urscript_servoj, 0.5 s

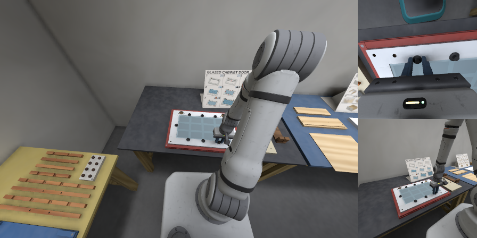R joints 17 27 139 0 13 -13, 383 -99 46, 0 0 -100, 7 100 0, 24. Torso joints 513. Base. Camera 0 152 738, 63 2 -78, 3 -100 0
servoj([0.2985, 0.4765, 2.4334, 0.0046, 0.2353, -0.2350])
rq_move(200)
set_torso([0.513])
set_base([0.000, 0.000, 0.0000])

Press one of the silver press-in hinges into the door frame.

servoj([0.3386, 0.4202, 2.3954, 0.0041, 0.3310, -0.2745])
rq_move(159)
